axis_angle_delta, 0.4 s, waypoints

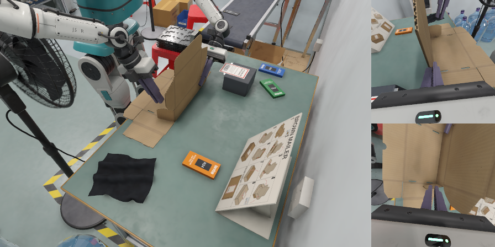R 372 -320 825, 39 10 -91, 91 -16 38, 8. L 466 -106 763, -14 -80 -58, -99 17 0, 2. Base. Camera 664 -866 1390, -21 62 -75, 95 33 0

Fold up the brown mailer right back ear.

right position: -3.0 9.3 0.1; rotation: -0.37 0.92 0.09 5.2; gripper: 2.8
left position: 0.6 7.7 -0.1; rotation: 0.17 -0.18 0.97 1.6; gripper: 0.0
base: 0.0 0.0 0.0
